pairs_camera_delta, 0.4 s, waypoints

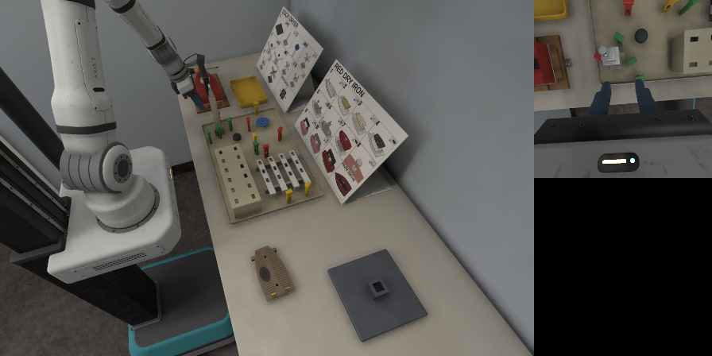R -244 -273 1043, 33 52 79, 31 73 -61, 36. Base. Camera 811, -4 -62 -78

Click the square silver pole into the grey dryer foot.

position x=+6 y=+4 z=+19 rotation rx=+0.3 ry=-0.1 rz=+0.0 | base forward=+0 left=+0 turn_left=+0.0
